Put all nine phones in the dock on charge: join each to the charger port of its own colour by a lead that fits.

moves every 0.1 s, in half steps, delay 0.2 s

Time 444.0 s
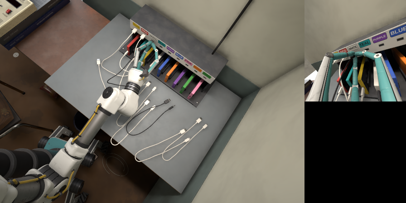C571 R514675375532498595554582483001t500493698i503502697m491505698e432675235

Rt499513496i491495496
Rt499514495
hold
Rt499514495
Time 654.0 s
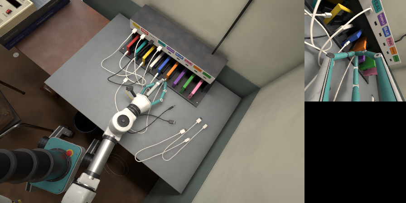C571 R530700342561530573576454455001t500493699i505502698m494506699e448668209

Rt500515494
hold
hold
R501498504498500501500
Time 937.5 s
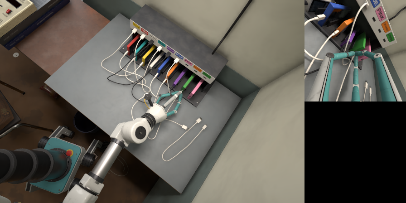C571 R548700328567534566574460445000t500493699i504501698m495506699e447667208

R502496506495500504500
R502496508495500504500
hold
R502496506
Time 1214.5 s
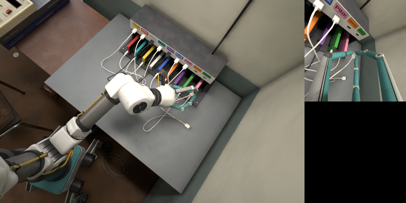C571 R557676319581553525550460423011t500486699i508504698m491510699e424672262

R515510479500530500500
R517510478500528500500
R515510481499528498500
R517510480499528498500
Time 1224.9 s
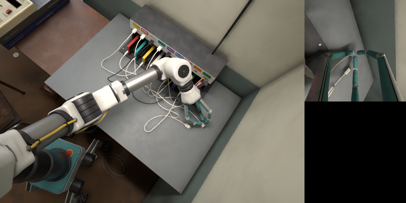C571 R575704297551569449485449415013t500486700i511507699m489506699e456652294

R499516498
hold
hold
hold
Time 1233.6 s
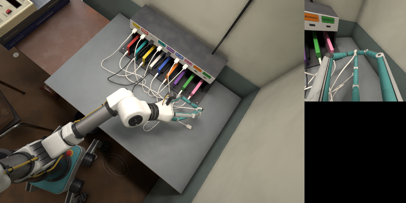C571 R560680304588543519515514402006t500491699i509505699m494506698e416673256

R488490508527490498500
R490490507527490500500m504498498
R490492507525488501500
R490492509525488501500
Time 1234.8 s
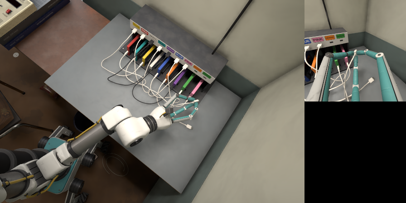C571 R556677311583527549531552420006t500491699i509505699m494506698e414675240

R491496511525490499500
R491496511525490501500
R491496511525490501500i492496497m503497499
R493496510526490505500
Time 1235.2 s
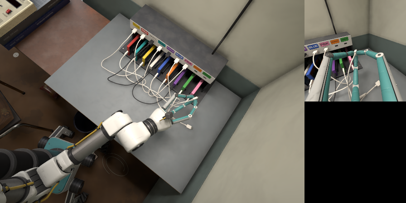C571 R555676314580519557535562430006t500491699i509505699m494506698e415675234

R493496510526490509500
R493494512527490513500
R493496512527490515500
R493494512528490517500i493494497m505499498
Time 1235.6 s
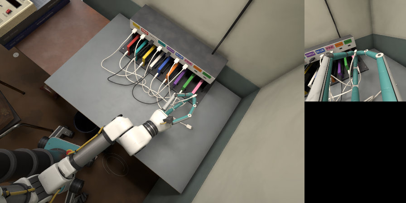C571 R554675316576514563536571440006t500491699i509506699m493505699e417674230

R493496512527492519500i494496498m505496498
R493496512527492521500
R493496512527492521500
R494496514527490521500
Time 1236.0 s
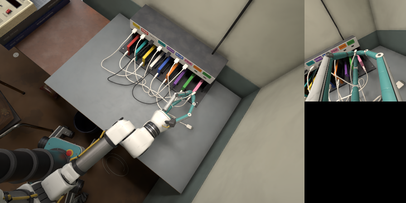C571 R553675318572511568532583454006t500491699i509506699m494505699e421674224

R496496514527490521500
R496498514527490521500
R495498512527492521500
R495498512527492521500
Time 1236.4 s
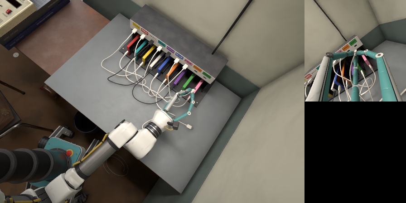C571 R552675321567507574523593470006t500491699i509506699m494505699e426673219

R495498512527492521500
R498498513527490521500
R498498513527490521500
R498498513527490521500
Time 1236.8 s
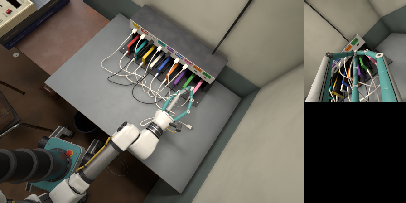C571 R552675324563503578512598486006t500491699i509506699m494505699e431672214

R498498513527492521500
R498500513527492521500
R498500513527492521500
R498500513527492519500
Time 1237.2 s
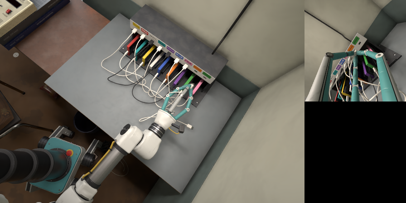C571 R552674326559498581501600502006t500491699i509506699m494505699e438669208

R499500511525492520500e577466457
R500500513524492518500e584462459
R500500513522494519500e589456461
R500502515523496520500e586456473
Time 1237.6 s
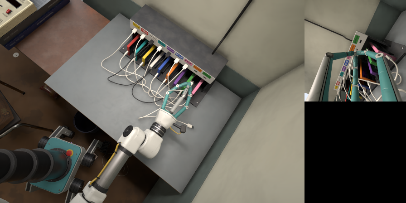C571 R552674328556493582492599514006t500491699i509506699m494505699e446666204

R501500518521496523500e573464487
R504502520522496525500e558476500
R504502522519498523500e547484509
R504500522519498523500e539488513
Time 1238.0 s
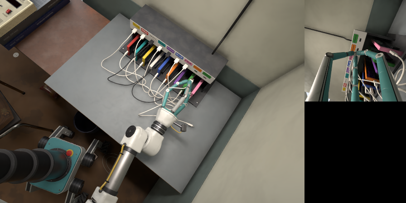C571 R552675331555488583479594528006t500491699i509506699m494505699e460660199

R504500522519498522500e534490517
R506500519518498520500
R505500515516498518500
R503498510
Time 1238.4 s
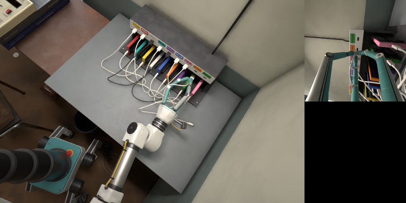C571 R553675334556486582469588536006t500491699i509506699m494505699e463659201

R500498506506500507500
R497496503503500503500
hold
hold
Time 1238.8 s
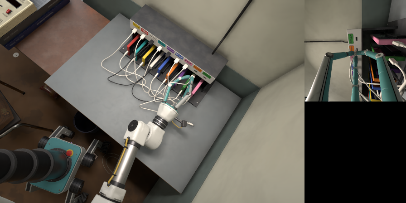C571 R554676336556485581463583541006t500491699i509506699m494505699e466658202

hold
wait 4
R501498502498506501500
R502498506498510499500
R501496510
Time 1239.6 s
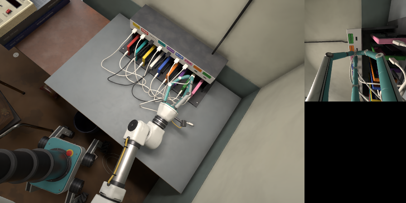C571 R554676336556485581462583542006t500491699i509506699m494505699e465659203

R501496512
R501496510
R500498508
R500496506
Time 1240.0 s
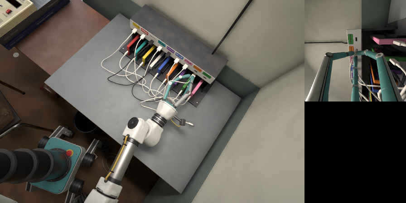C571 R555676337559485579464583542006t500491699i509506699m494505699e461662207

R500496506
R500496506
hold
R499496504
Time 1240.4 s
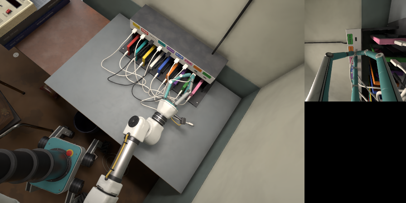C571 R556676339560485579465583542006t500491699i509506699m494505699e461663208

R499496504
hold
R499496502
R499496502
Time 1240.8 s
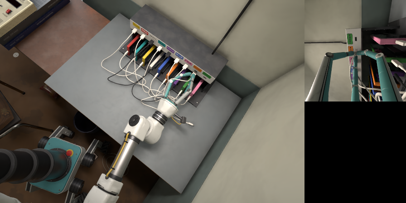C571 R556676339559485579465583542006t500491699i509506699m494505699e461663209

R501496502
hold
hold
hold
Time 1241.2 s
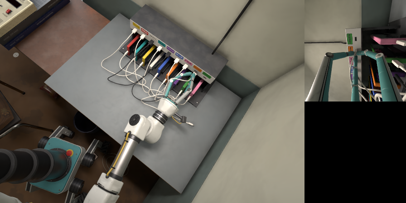C571 R556676340559485579465583542004t500491699i508506699m495504698e462663209

hold
hold
hold
hold
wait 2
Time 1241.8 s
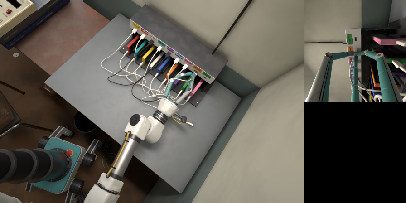C571 R556676340559485579465583542004t500491699i508506699m495504698e462663209

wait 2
R496496499t500507497i492494496m507495497
R495496497t500508497i491493496
Rm508495497
R493496496
R493494498494500500500
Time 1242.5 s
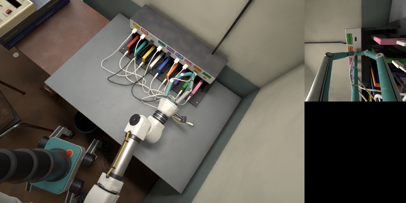C571 R556676340559485579465583542003t500491698i507506699m495503698e462663209

R493494498489498499500
hold
hold
hold
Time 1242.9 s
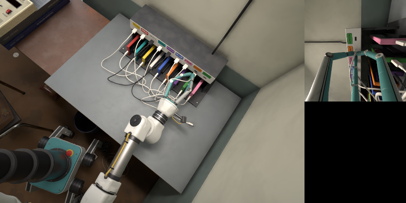C571 R556676339559488580465585539003t500491698i508506699m496503698e459664210

hold
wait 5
R497494503
hold
R497494505
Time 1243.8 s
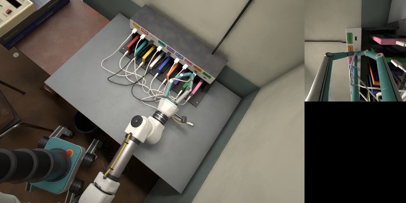C571 R556676340559489580464585538003t500491698i508506699m496503698e456665210

R497496505
R499496504
R499496504
hold
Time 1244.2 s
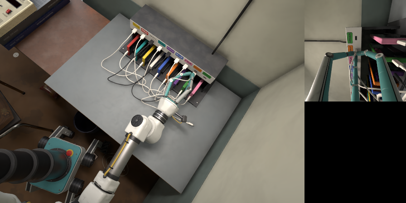C571 R556676340559489580464585538003t500491698i508506699m496503698e456666211

R499494504
R501496504
R501496504t500509497i489492496m509495496
R501494504t500510497i488491495m510494495
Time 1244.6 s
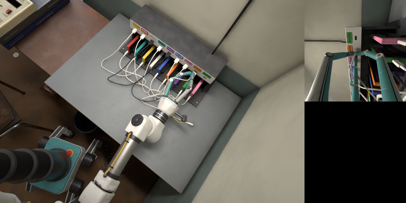C571 R556676341559489580464585538003t500491698i507506699m496503698e456666212

R502494506t500511496i487490494m512493494
Rm512493495
hold
hold
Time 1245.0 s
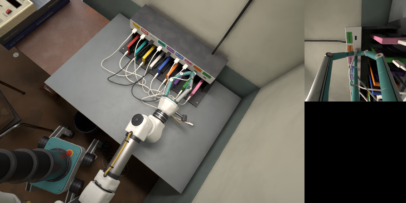C571 R556676341559489580464585538002t500492698i507506698m496503698e456666212

hold
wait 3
R504496501500496500500
R506496498500494500500
R507496496500492500500
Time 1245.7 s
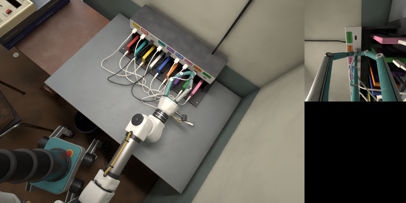C571 R556676341559489580464585538002t500492698i507506698m496503698e457666212

R507494496500490500500
R508494498500490500500
R508494498499490498500
R508496498
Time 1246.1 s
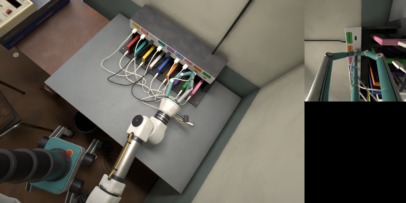C571 R556676341555489583462585536002t500492698i507506698m496503698e467659206

R506496498500494500500
hold
hold
hold
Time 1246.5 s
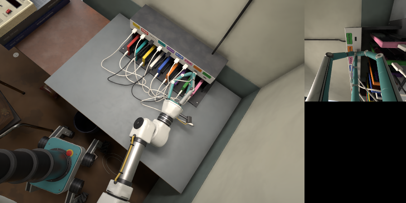C571 R557676340551489585461585534002t500492698i506506698m496503698e473655204

R502494501
hold
hold
hold
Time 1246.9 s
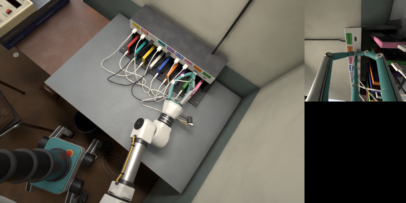C571 R557676340551489586461585534002t500492698i506506698m496503698e473654204

R500496500
R498496499
R495496497
R495496497499502498500e503498497
R495496497494502500500e493504496
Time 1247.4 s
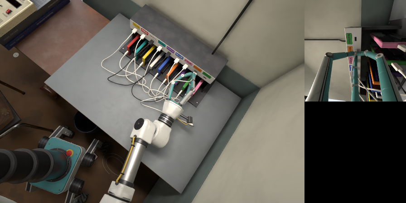C571 R557676340551489586461585534002t500492698i507506698m496503698e473654203

R494492500489500499500t500507498i492493497m507495497e482510495
R492490502e486506496
R493492504494498500500e501498498
R497494505e512492499
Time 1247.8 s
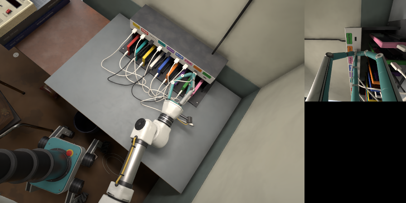C571 R556676340551492586461587531003t500492698i507507699m496503698e471656203

Re513492500
R499494502
Rt500508497i490492495m509495496
Rt500510497i488491495m510494496
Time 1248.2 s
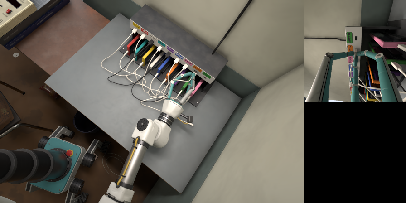C571 R556676340551494586461587530003t500492698i507506699m495503698e471655203

Rt500511496i487490494m512493495
hold
hold
hold
R498494499
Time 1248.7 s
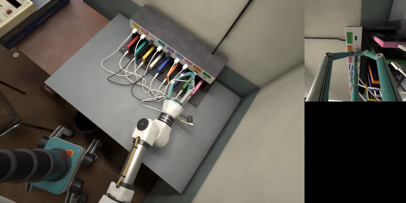C571 R556676340550494586461587529002t500492698i507506698m496503698e471656203

R495494497
R493494496
R492496494t500507498i492493497m507496497
R491496492498500499500e502496491
R491496492497500497500e500496492
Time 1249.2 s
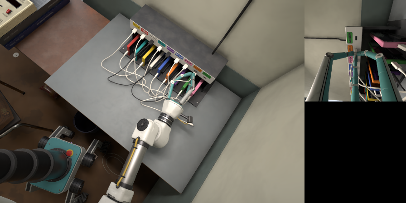C571 R556675340551494586461587530002t500492698i507506699m496503698e471656202

Re501498496
Re503498497
Re506496498
Re506496500
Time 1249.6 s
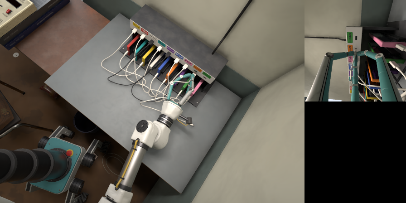C571 R555676339550494586462588528002t500492699i507506699m496503698e470656201

R496494501e506496500
Re506496500
Re506496500
Re506496500
Re506496500
Re506496500
Re506496500
Re506496500
hold
R496494501e473522514
Re452536522
R496494499500502500500
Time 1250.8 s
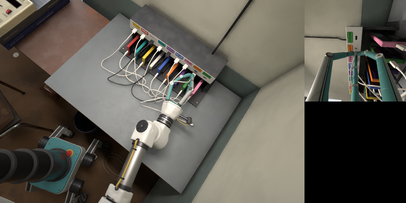C571 R555676339550494586462588528002t500492699i507506699m496503698e469656202

hold
Re479514514
hold
hold
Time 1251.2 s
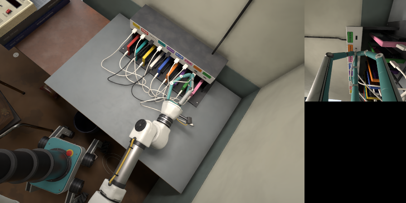C571 R555675339551494586462588528002t500492699i507506699m496503698e461662206

hold
hold
hold
hold
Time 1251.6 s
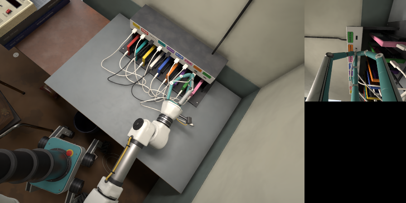C571 R555675339551494586462588528002t500492699i507506699m496503698e460663207

R494496495
R493498492
R490498488500502500500
R490496486
R490496488
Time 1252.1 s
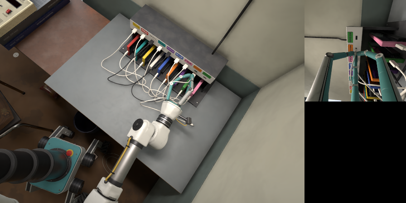C571 R555675338551494586462588529002t500492699i507506699m496503698e459663206

hold
hold
hold
hold
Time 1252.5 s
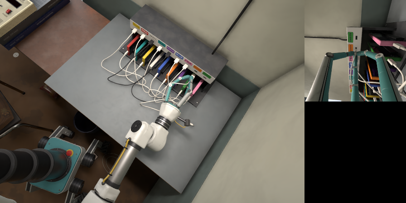C571 R554676336552494585462588529002t500492699i507506699m496503698e457663205

hold
R500496500
R504500499499502502500
R508502500497502503500e466524533
Re441538555
R494494502500500500500e433540563
